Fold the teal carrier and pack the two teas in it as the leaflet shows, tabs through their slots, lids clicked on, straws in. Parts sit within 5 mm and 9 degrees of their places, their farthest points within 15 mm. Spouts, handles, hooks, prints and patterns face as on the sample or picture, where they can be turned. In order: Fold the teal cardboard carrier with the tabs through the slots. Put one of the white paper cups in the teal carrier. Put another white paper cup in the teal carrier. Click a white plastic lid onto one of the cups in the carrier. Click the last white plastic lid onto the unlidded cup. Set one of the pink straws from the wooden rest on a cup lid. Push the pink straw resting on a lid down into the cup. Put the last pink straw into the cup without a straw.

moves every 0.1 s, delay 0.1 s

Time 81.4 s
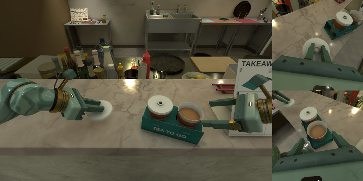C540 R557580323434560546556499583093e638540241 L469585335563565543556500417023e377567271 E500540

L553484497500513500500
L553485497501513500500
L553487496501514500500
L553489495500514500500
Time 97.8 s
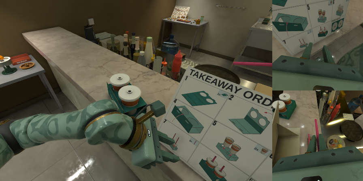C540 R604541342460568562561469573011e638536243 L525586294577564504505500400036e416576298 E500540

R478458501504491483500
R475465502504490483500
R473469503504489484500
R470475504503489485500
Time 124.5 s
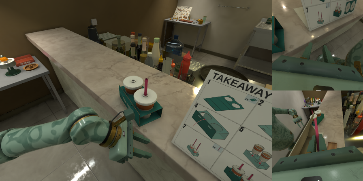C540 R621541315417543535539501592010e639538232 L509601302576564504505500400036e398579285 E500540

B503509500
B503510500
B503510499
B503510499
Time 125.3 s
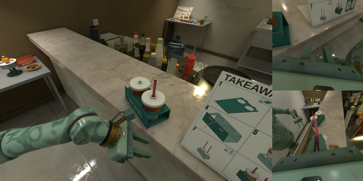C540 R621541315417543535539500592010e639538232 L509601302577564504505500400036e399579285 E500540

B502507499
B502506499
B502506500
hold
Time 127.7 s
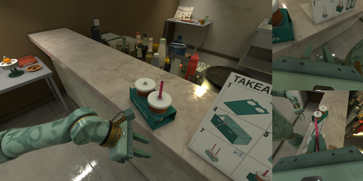C540 R605523306433567532528482594010e638536233 L509601302577564504505500400036e398579286 E500540

R467485501505492485500
R467488505505492485500
R466491508506491485500
R466494510506490485500
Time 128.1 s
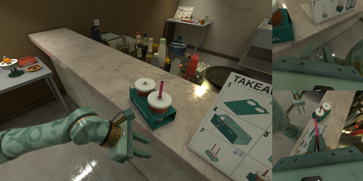C540 R590518307447579531510470595010e637530244 L509601302577564504505500400036e398579286 E500540

R466497513505490485500e490480528
R466499515505490486500
R466501517505490486500
R465504520505490486500
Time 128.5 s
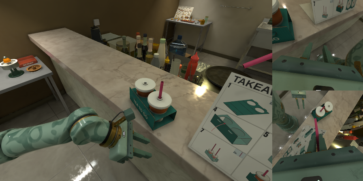C540 R575517312461587531489463592010e633522257 L509601302577564504505500400036e398579286 E500540

R465506523505489486500
R465508524505489486500
R465510525505489486500
R464512527504488486500
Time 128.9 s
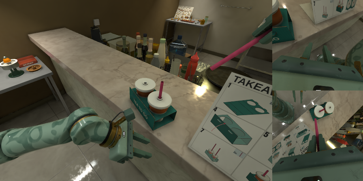C540 R560520322475592532466461586010e624514271 L509601302577564504505500400036e398579286 E500540

R464513530504488487500
R465515531504488487500
R466518533503489486500
R466519534503489486500
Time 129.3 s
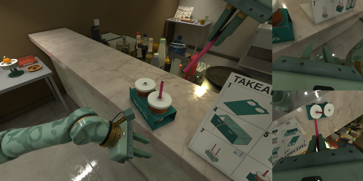C540 R544526335489594533443467575010e610508284 L509601302577564504505500400036e398579286 E500540

R466520535503489487500
R467521535502489488500
R469522535501489488500
R470523535501490488500
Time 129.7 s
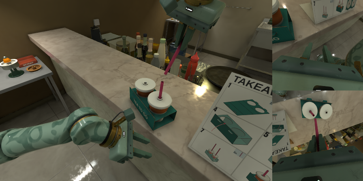C540 R529536350502594535426478563010e592505296 L509601302577564504505500400036e398579286 E500540

R471524535502491488500
R472525535502491489500
R474525534501491489500
R477525531500492490500
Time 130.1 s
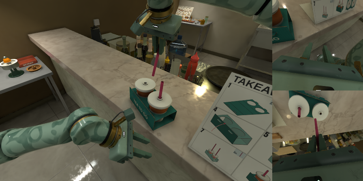C540 R516547365514592537415492552010e571507303 L509601302577564504505500400036e398579286 E500540

R483522524500495493500
R490517515501497496500
R497509508
R501502503
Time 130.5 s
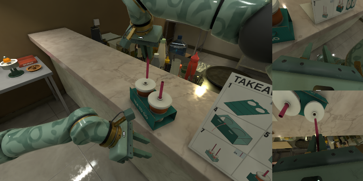C540 R509555374520590538411501545010e555512306 L509601302577564504505500400036e398579285 E500540

R501500500500500500500
hold
hold
hold
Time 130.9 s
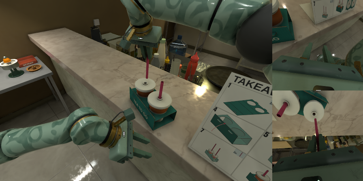C540 R509556374520590538411501545010e554513306 L509601302577564504505500400036e398579286 E500540

R499500495
R496501490
R496503490
R497506492
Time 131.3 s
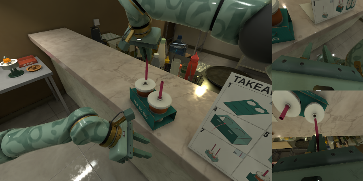C540 R508556372520590538411500545010e555512306 L509601302577564504505500400036e398579286 E500540

R498507495
R499507498
R500506499
R500505500e502508502
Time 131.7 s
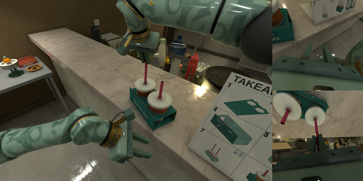C540 R508559370520590538411500545010e556513306 L509601302577564504505500400036e398579285 E500540

R500505500e502508502
R501507500e502504501
R500508499e502504501
R500509499
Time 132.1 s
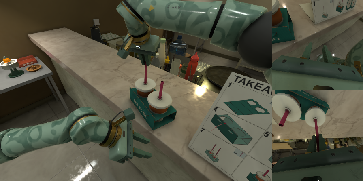C540 R508561370520590538411500545010e556515307 L509601302577564504505500400036e398579286 E500540

R500506500
hold
hold
hold
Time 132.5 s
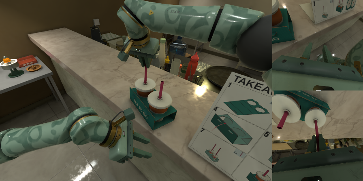C540 R508563370520590538411500545010e557517308 L509601302577564504505500400036e398579286 E500540

R500509499
R500519499
R501525500
R501526500
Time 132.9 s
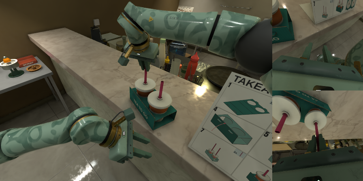C540 R508568370520590539411500545011e557519308 L509601302577564504505500400036e398579286 E500540

R500524500
R500519500
R500512500
hold
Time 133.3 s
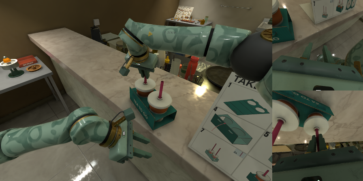C540 R508577370520590538411500545010e558524309 L509601302577564504505500400036e398579286 E500540

hold
hold
R500502500500500500540
R500504500500500500540
R500506500500500500540
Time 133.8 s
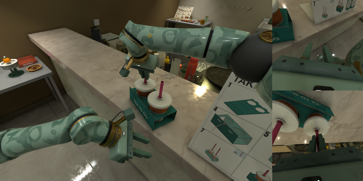C540 R508578370520590538411500545010e558525310 L509601302577564504505500400036e398579286 E500540

R500506500500500500540
R500506499500500500540
R500506499500500500540
R501506500500500500521
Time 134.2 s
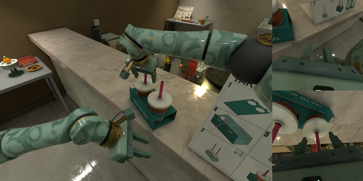C540 R508580370520590538411500545090e558526310 L509601302577564504505500400036e398579286 E500540

R501506500
R500509500
R500513500
R500514500
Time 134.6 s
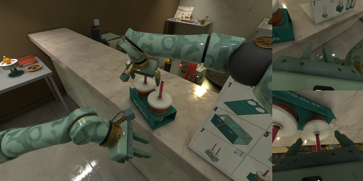C540 R508583370520590538411500545110e558527310 L509601302577564504505500400036e398579286 E500540

R501512500
R501509500
R500507499
R500504499
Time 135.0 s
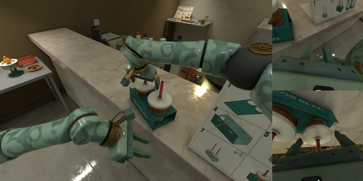C540 R508588370520590538411500545110e558530310 L509601302577564504505500400036e398579286 E500540

hold
hold
hold
R500501500
R500502500
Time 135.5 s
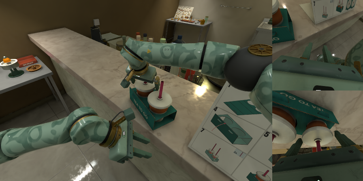C540 R508589370520590538411500545110e558531310 L509601302577564504505500400036e398579286 E500540

R500503500
R500503500
hold
hold
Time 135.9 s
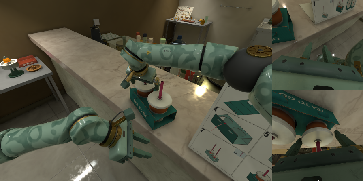C540 R508590370520590538411500545110e558531310 L509601302577564504505500400036e398579286 E500540

hold
R500501499
R500502500
R501502500
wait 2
R500499500
R500494500
R500484500
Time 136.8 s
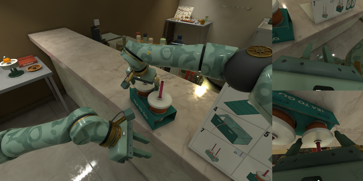C540 R508590370520590538411500545110e558532310 L509601302577564504505500400036e398579286 E500540

R500475499
R500470499
R500467499e499485498
R500464499
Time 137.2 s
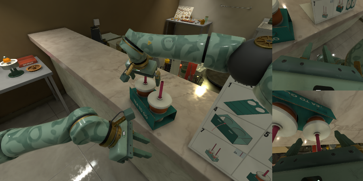C540 R508581370520590538411500545110e558526310 L509601302577564504504500400036e398579286 E500540

R500461499
R501455497
R501450496
R502451496
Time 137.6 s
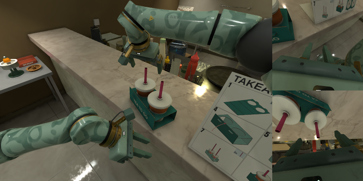C540 R508564370520590538411500545110e557517307 L509601302577564504505500400036e398579286 E500540

R502455496
R502465497500500501500
R501475498
R501487499
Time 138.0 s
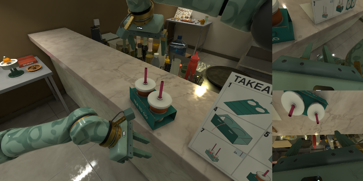C540 R509545368520590538411500545110e555506303 L509601302577564504504500400036e398579286 E500540

hold
hold
hold
hold
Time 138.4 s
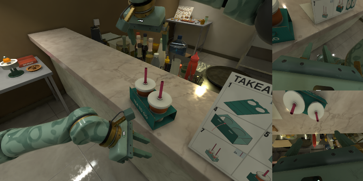C540 R509542368519590538411500545110e555504302 L509601302577564504505500400036e398579286 E500540

hold
hold
hold
hold
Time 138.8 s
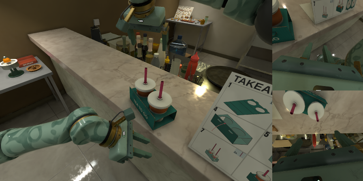C540 R509542368519590538411500545110e555504302 L509601302577564504505500400036e398579286 E500540

hold
hold
hold
hold
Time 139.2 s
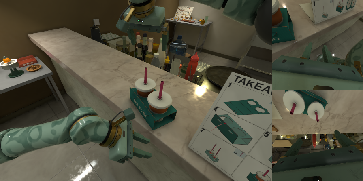C540 R509542368519590538411500545110e555504302 L509601302577564504505500400036e398579286 E500540

done
